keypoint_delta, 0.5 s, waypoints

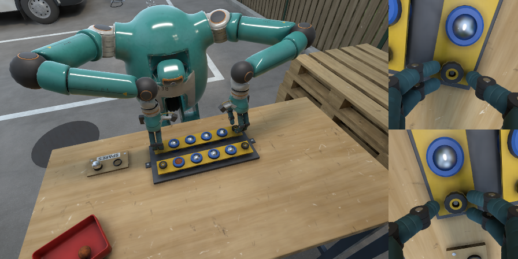R -165 580 535, 0 100 0, 8 0 -100, 32, tips 0 -25 145, 12 24 147, -12 23 146. L 135 580 609, 0 100 0, -43 0 90, 30, tips 0 24 145, 12 -23 147, -12 -23 146. Base. Camera 1493, -4 70 71, 100 5 0

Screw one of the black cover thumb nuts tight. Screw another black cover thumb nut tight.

R498501498459500463541501539t500501500i500500500m500500500 L499501499465500450531501548t500500500i500500500m500500500 B500500500
